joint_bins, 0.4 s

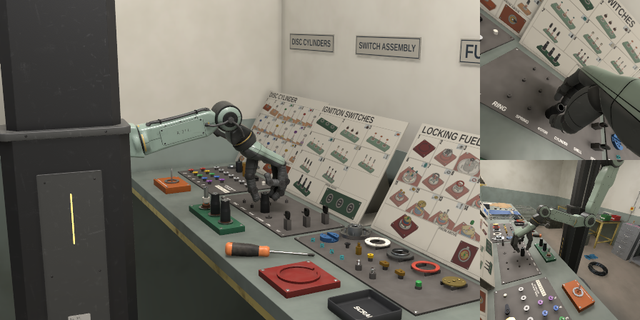R joints 92 5 98 5 -66 -7, 101 -533 876, 0 0 -100, 10 -100 0, 33, tips 20 30 148, 31 83 150, 8 82 150, -13 48 80. Torso joints 757. Base. Camera -1456 63 1347, 92 -31 -22, -32 -95 -1

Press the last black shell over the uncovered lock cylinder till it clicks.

128 128 128 128 128 128 46 128 130 128 128 124 128 128 124 128 128 128 128 128 128 128 128
